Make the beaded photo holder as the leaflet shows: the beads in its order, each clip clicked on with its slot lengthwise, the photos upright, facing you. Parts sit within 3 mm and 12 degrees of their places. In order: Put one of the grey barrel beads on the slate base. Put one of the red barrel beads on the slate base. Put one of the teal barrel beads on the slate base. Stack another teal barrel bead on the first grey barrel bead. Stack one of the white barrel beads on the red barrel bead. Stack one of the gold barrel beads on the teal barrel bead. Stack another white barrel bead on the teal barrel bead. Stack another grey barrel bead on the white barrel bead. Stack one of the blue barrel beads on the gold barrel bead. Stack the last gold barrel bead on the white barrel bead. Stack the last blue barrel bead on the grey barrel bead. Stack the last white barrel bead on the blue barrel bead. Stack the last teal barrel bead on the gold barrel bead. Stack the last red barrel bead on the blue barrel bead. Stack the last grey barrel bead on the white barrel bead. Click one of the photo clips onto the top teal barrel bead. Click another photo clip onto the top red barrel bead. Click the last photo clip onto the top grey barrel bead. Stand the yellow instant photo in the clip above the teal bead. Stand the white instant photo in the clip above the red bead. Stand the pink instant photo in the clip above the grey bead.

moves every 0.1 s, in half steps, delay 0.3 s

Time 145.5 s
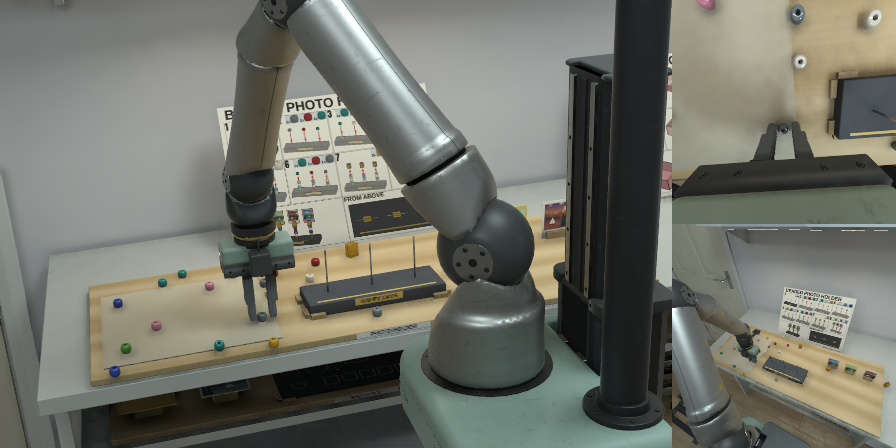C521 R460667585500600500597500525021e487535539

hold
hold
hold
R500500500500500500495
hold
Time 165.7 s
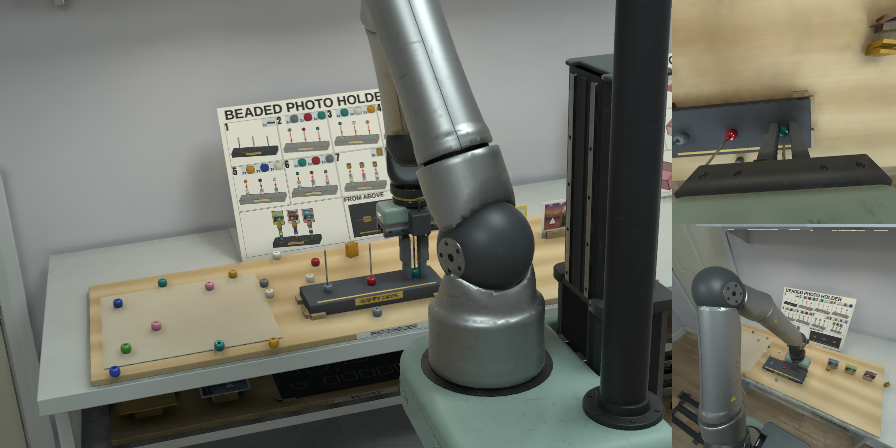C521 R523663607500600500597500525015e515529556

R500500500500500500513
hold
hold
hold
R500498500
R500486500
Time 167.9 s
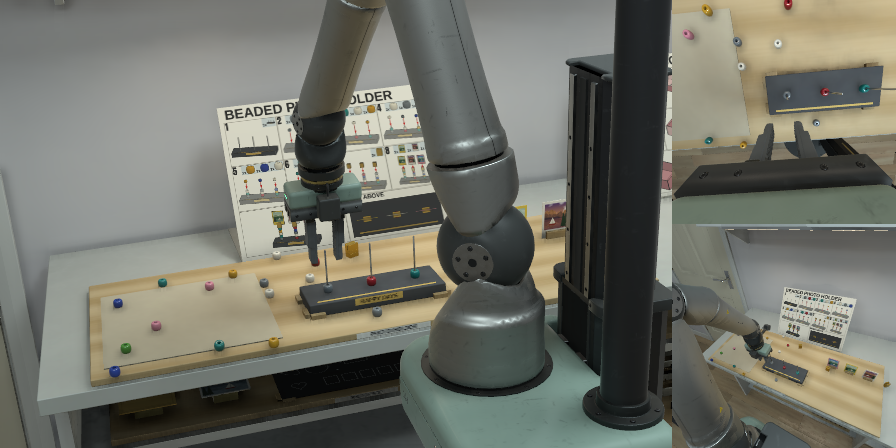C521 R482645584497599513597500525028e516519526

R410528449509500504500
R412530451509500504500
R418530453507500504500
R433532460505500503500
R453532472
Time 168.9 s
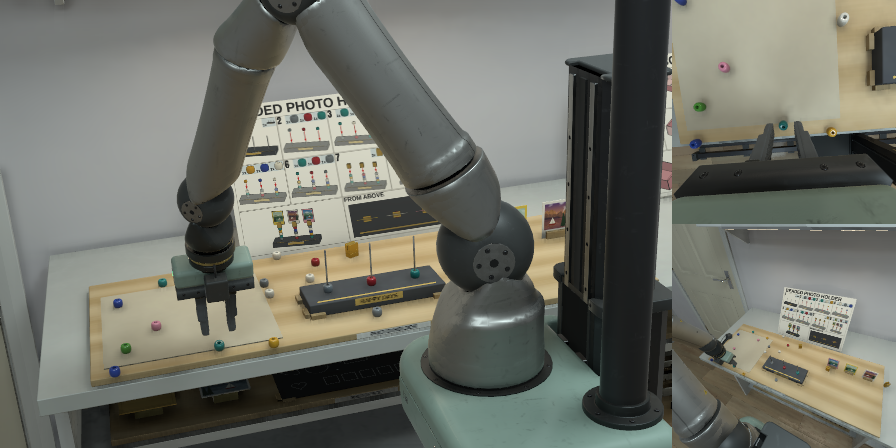C521 R446661563493597525597500525028e488530514

hold
hold
hold
R500512500502500500500
R500526500504500501493
R500528500
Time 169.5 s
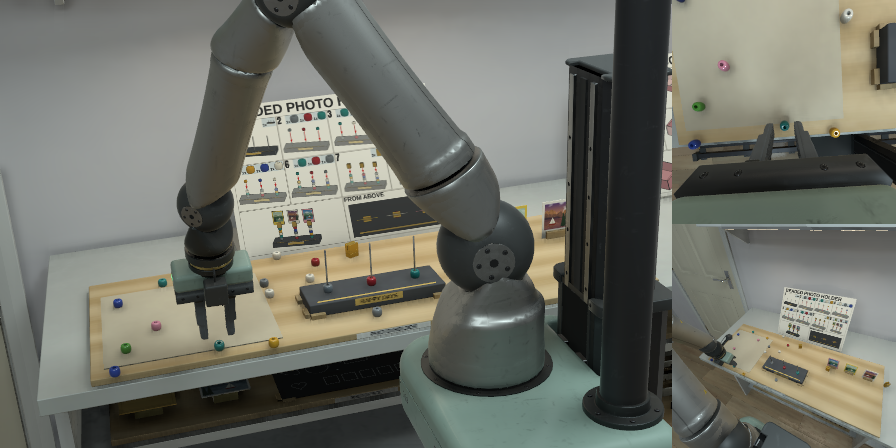C521 R445661563493597525597500525028e488530514

R502524500
R502514500
hold
hold
R500500500500500500490
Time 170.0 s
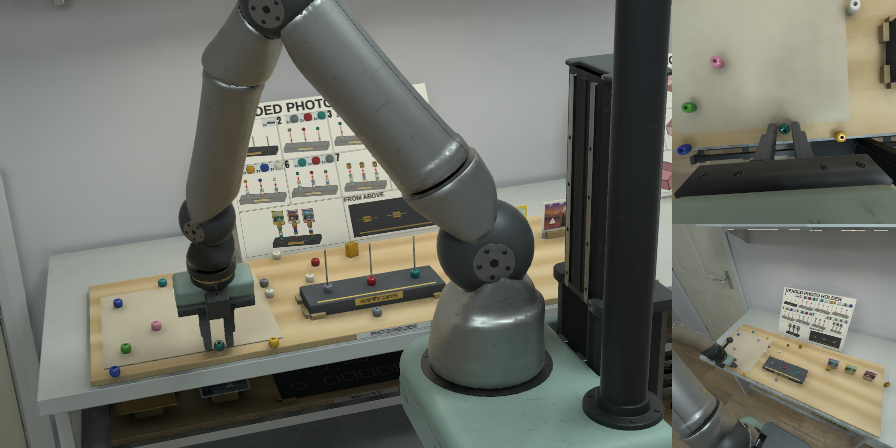C521 R445666563493596526597500525021e483533514

hold
hold
hold
hold
R500500500500500500495
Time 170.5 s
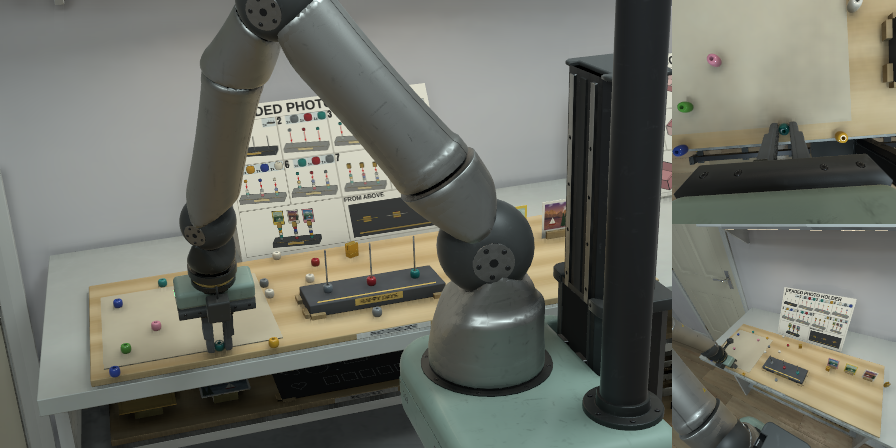C521 R445667563493596526597500525015e483533514

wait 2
R500488500
R503472505
R521456517496500499500
R539448530493500496500
R554446546491500496500
R562452554489500496500
R568456559486500497500
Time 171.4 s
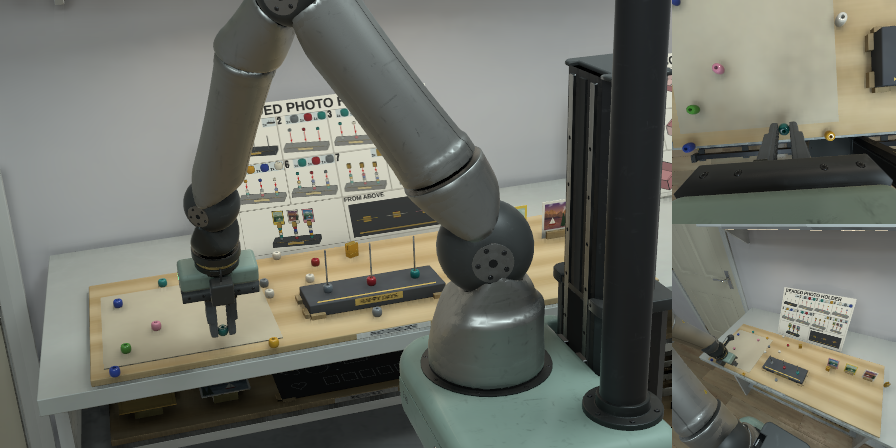C521 R450658567494597524597500525015e492528517

R569458561486500497500
R570458559487500495500
R570462559487500495500
R568466559487500495500
R564470556489500496500
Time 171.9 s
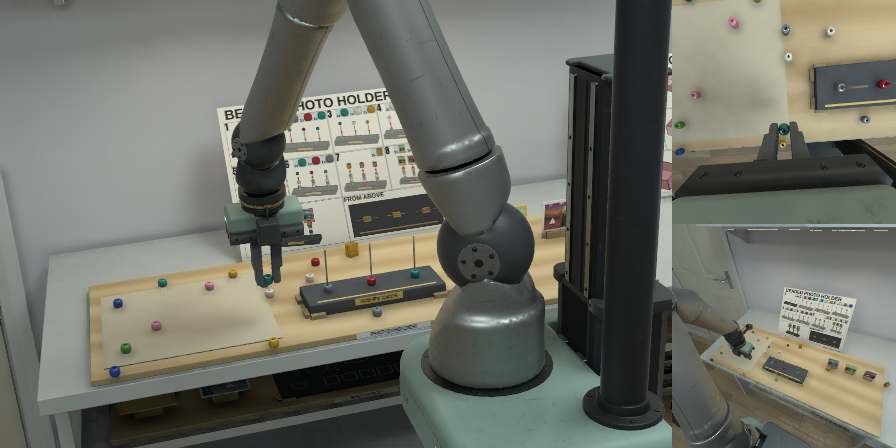C521 R468646582497599512597500525015e509521527

R556480546491500496500
R543492537492500498500
R528504524494500499500
R516510513
R505508505
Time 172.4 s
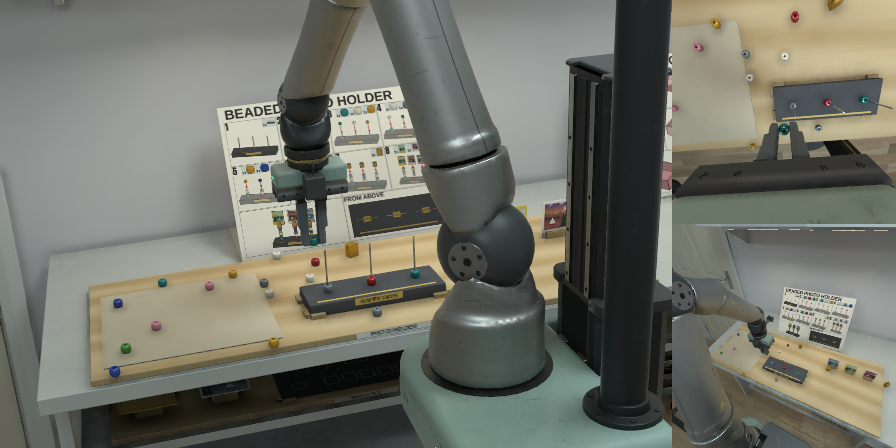C521 R484639596499600501597500525015e514521533

hold
hold
R500508500
R500516500
R500522500
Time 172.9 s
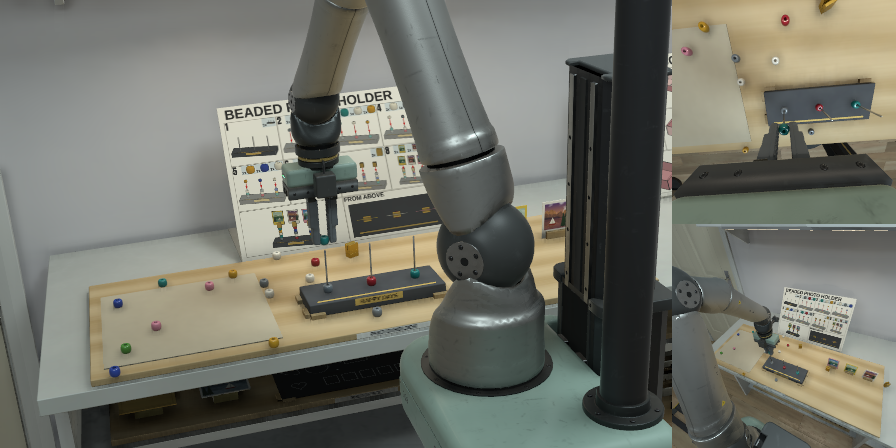C521 R486641597500600500597500525015e513522535

R500524498
R500536500
R500548500
R500552500
R500548500
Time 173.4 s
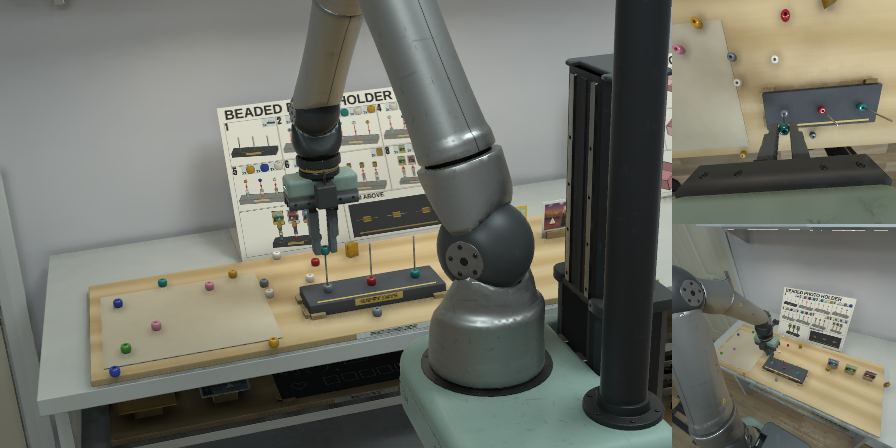C521 R486647597500600500597500525015e509524539

R500536500
R500522500
R500510500
hold
R500500500
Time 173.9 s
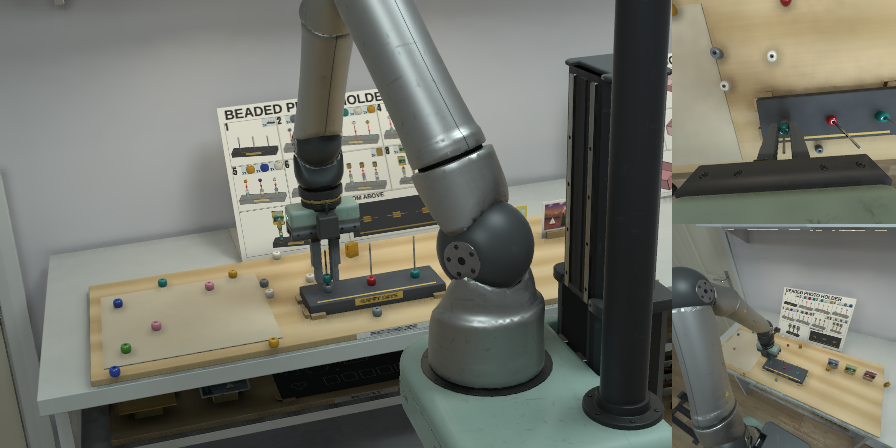C521 R486658597500600500597500525015e504528545

hold
R500500500500500500513
hold
hold
hold
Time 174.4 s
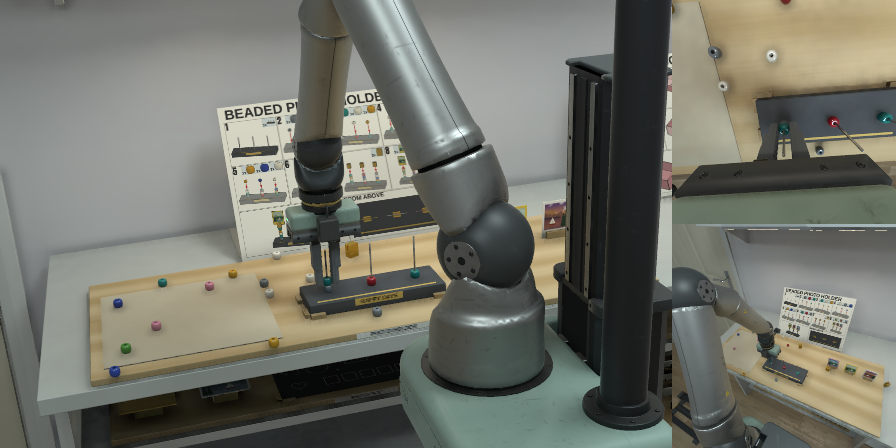C521 R486659597500600500597500525023e504528545

R500498500
R500486500
R500470500
R500444500
R496424501
R482430507
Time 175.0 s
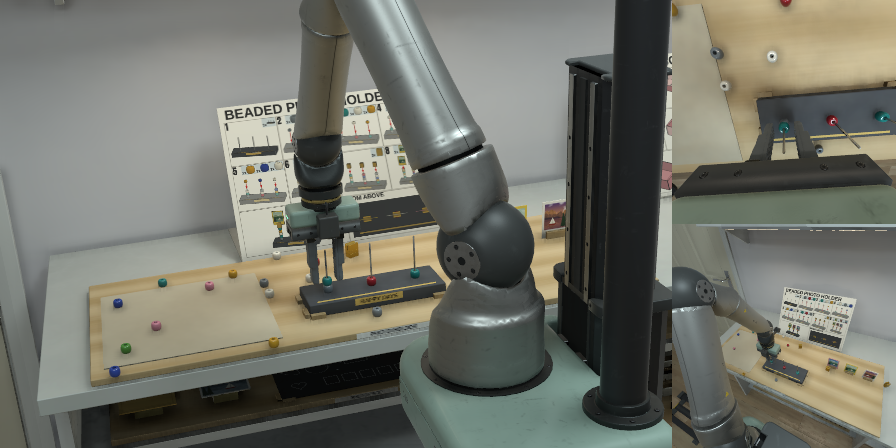C521 R486655597500600500597500525028e505527543

R462452517
R440496524
R425536529
R422560531
R433566527
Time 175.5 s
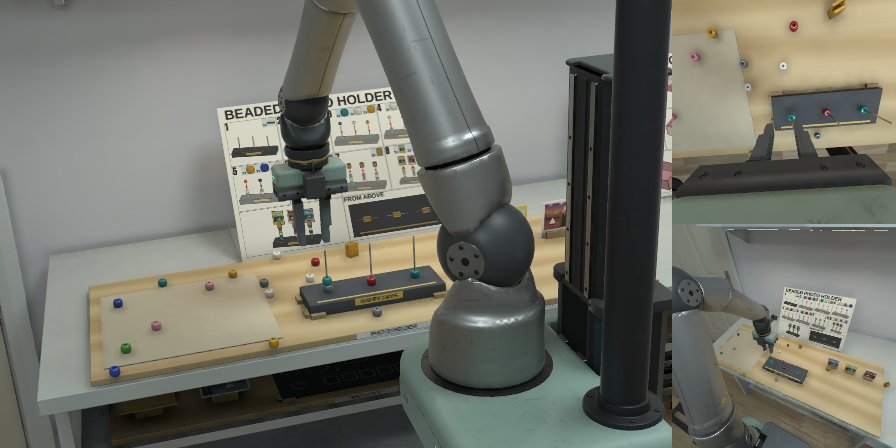C521 R479642601500600500597500525028e507524538

R449562520500500500500
R464554515
R482540509
R493526503
R498512502
